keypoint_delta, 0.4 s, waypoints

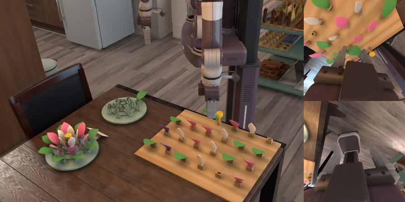R -69 660 1635, 0 100 0, 1 0 100, 94. L 169 722 1029, 0 100 0, 6 0 100, 47. Base. Camera 872, -4 54 84, 100 7 0

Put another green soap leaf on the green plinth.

R500500500500500500500500500 L370502568524499486473500521 B500500500
